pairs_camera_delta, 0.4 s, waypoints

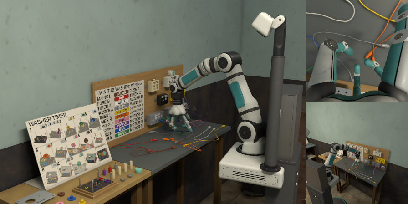R 153 156 2264, 6 97 24, -97 12 -22, 39, tips 0 -27 133, 113 -36 129, 16 22 133, -16 22 133, -112 -36 130. Base. Camera 721, 0 -97 -22

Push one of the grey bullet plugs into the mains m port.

position x=-1 y=+24 z=-55 rotation rx=+0.0 ry=-23.6 rz=-5.7 grip=+1 thumb thumb_x=+0 thumb_y=+0 thumb_z=+0 index index_x=+0 index_y=+0 index_z=+0 middle middle_x=+1 middle_y=+0 middle_z=+0 ring ring_x=+1 ring_y=+0 ring_z=+0 little little_x=-2 little_y=-1 little_z=-2 | base forward=+0 left=+0 turn_left=+0.0
